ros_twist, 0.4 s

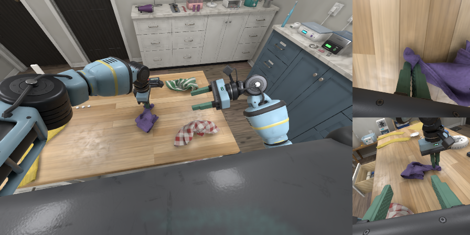R 464 -143 1017, 17 92 -34, 98 -18 -2, 68. L 599 65 868, 0 0 -100, -98 17 0, 5. Base. Head -10 55. Camera 140 -12 1381, 57 -10 -82, -17 -99 0

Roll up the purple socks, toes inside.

right_twist: {linear: {x: 0.000, y: 0.000, z: 0.000}, angular: {x: 0.00, y: 0.00, z: 0.00}}
right_gripper: {position: 0.068}
left_twist: {linear: {x: -0.021, y: 0.000, z: 0.077}, angular: {x: 0.00, y: 0.00, z: 0.00}}
left_gripper: {position: 0.000}
cmd_vel: {linear: {x: 0.000, y: 0.000}, angular: {z: 0.000}}
head: {pan: 0.00, tilt: 0.00}
